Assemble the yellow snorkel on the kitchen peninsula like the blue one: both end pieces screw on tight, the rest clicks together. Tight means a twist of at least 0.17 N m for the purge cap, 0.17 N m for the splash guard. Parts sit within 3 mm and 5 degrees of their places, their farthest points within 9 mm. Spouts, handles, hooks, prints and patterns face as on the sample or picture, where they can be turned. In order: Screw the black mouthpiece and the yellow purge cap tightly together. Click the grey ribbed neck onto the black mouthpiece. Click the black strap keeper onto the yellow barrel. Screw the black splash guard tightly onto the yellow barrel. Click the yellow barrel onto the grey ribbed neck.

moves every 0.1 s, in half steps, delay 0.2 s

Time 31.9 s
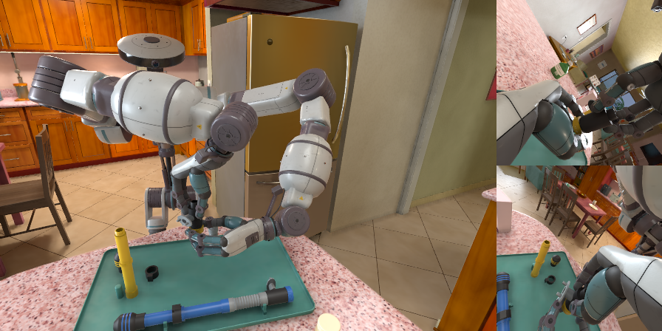C522 R467587394499600498417501555022t522535653i529574654m506579654e389517415 L469602394406505534533487593019t521464652i532416655m506431650e556524478

R497500502504572499500e467512487
R497500502504582499500 Lt506471490
R496500505503584498500e441502485
R496500505505584496500e426520479
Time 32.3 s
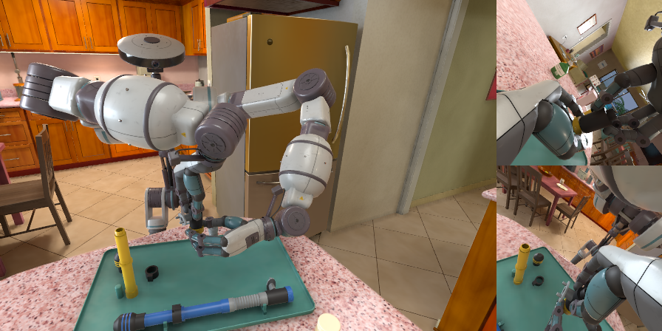C522 R467588394500600499446501584022t522535653i529574654m506579654e385521413 L469602394406505534533487593019t521464652i532416655m506431650e556524478

R496500505505584496500e411544473
R498502504508584497500e403570469
R500502503506584495500
R501500502505584496500
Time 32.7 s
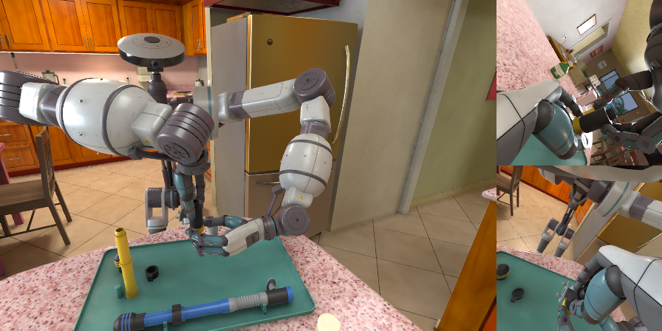C522 R467587395500600499502501600022t521535653i529574654m506579654e371524409 L469601394406505534533487593019t521464652i532416655m506431650e556524478

R501496504505584496500 L501496502498500501500
R503498508505582496500e406484509 L501498504t506471490
R502500506504582495500e411470516
R504498502504584495500
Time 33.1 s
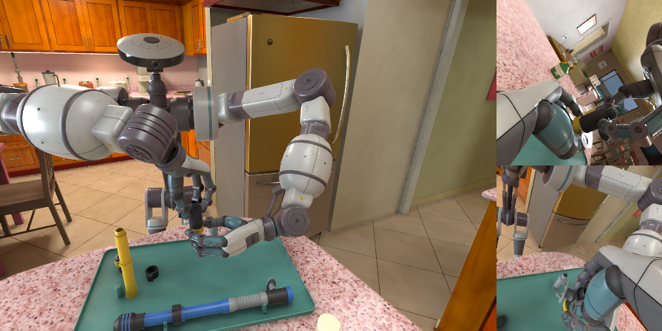C522 R467588396501600501557498582022t522535653i529575654m506579654e353529407 L469602394406505534533487593019t522463652i532416655m506431650e556524478

R503502500504584495500e429438529
R503504500504584495500
R506498501501582494500e471386550
R507498502502576496500t505534488
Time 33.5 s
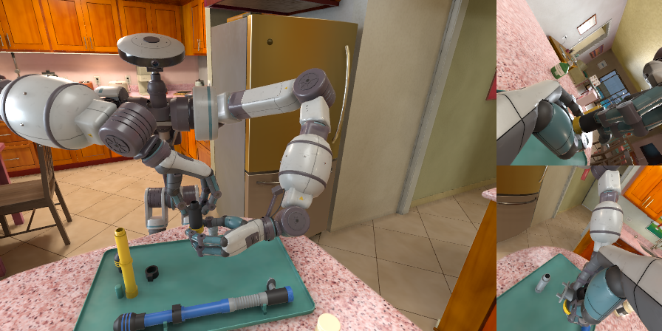C522 R468588396503600501593497537022t522535653i529575654m506579654e338520411 L469602394406505534533487593019t522463652i532416655m506431650e556524478

R505498504500568497500e529360571 Lt507471490i497530489
R506500501500562497500 L501500502
R504498499500556497500e569366586
R504502499500554497500e595376594
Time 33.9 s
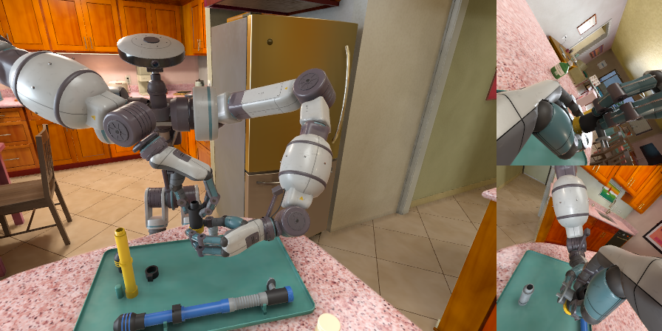C522 R469588397505600500599495487022t522535653i529575654m506579653e337496422 L469601394406504534533487593019t522464652i531416655m506431650e556524478

R504502499500550497500e616380608
R504490499499538498500
R502498503498524501500e589434580
R501500502498518501500
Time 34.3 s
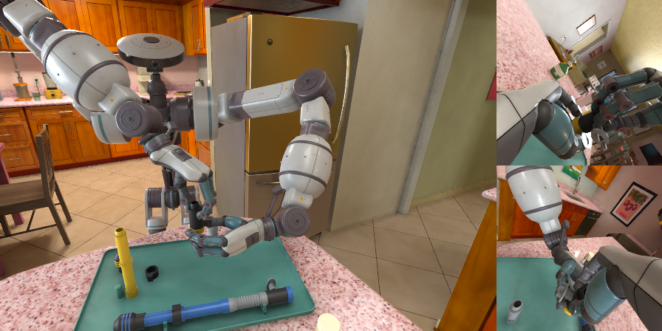C522 R470588396507600499588494452022t522535653i529574654m506579653e354471440 L469601394406504534533488593019t523464652i530416655m506431650e556524479

R500498497499518498500e566462560
R500498497500518500500e551474547
R500498500500518500500e533484530
R502498499500518500500
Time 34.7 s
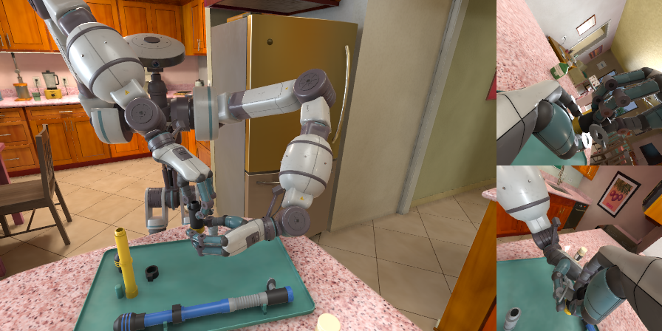C522 R470588396507600498580493441022t522534653i529574654m506579653e370460453 L469601394406504534533488593019t523464652i530416655m506431650e556524479

R502496499499518498500
R503500500500524500500
R500500497502544499500e470522465
R502498496502564499500e465534448
